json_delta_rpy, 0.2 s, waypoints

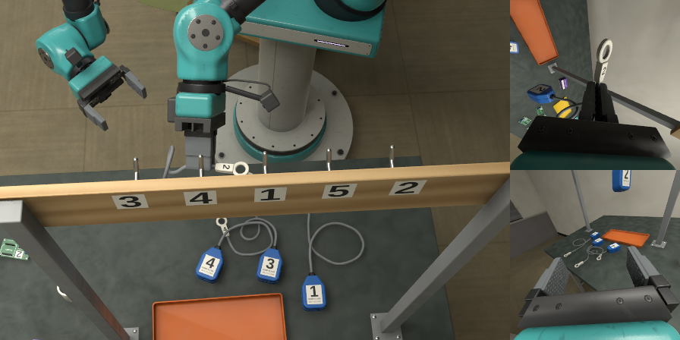R 554 -271 219, 54 84 -3, 84 -54 -1, 94. L 762 -41 485, 79 14 -59, 61 -8 79, 5. Camera 1169 107 1379, -42 -7 -91, -20 98 2

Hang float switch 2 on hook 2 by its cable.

{"right": {"position": {"x": 0.1, "y": 0.0, "z": 0.4}}, "left": {"position": {"x": -15.5, "y": 48.4, "z": 22.8}, "rotation": {"roll": 6.8, "pitch": -1.4, "yaw": -2.7}, "grip": 0.00}}
